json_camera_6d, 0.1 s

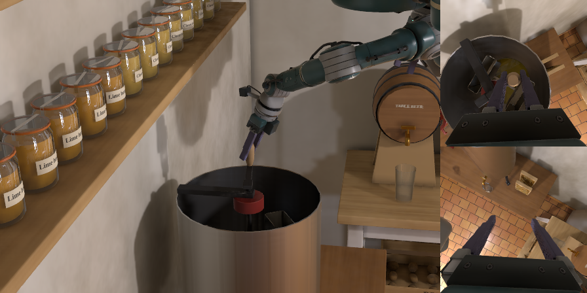R 528 -232 2103, -27 92 29, -18 -35 92, 80. L 74 18 1973, -31 75 59, 58 -34 74, 28. Camera 2104, -4 -92 -40
{"right": {"position": [0.528, -0.232, 2.103], "rotation": [-0.945, -0.198, -0.260, -0.180, -0.348, 0.920], "gripper": 0.080}, "left": {"position": [0.074, 0.018, 1.973], "rotation": [-0.753, -0.569, 0.331, 0.583, -0.342, 0.737], "gripper": 0.028}}

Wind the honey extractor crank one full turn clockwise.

{"right": {"position": [0.528, -0.232, 2.103], "rotation": [-0.945, -0.198, -0.260, -0.180, -0.349, 0.920], "gripper": 0.080}, "left": {"position": [0.081, 0.018, 1.970], "rotation": [-0.737, -0.571, 0.362, 0.611, -0.334, 0.718], "gripper": 0.026}}
